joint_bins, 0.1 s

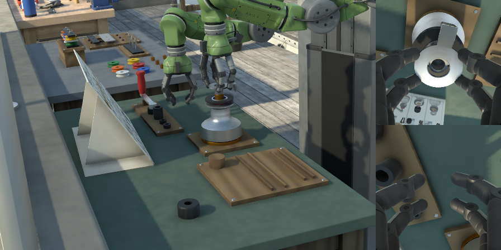R joints 11 -21 40 90 128 138 -27, 403 -261 78, 0 0 -100, -80 60 0, 30, tips 18 -23 146, 18 23 146, -18 23 146, -18 -22 146. L joints -32 -15 73 53 122 145 55, 433 -25 180, 0 0 -100, 16 99 0, 42, tips 19 29 146, 18 -29 146, -18 -28 146, -18 29 146. Torso joints 810. Base. Camera 1526 1302 686, -56 -76 -34, -79 61 -7

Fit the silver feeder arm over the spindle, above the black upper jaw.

128 128 128 128 128 128 128 60 128 128 128 128 128 128 128 128 128 128 128 128 128 128 125 130 130 126 130 55 128 128 128 128 128 128 128 128 128 128 128 128 128 128 128 128
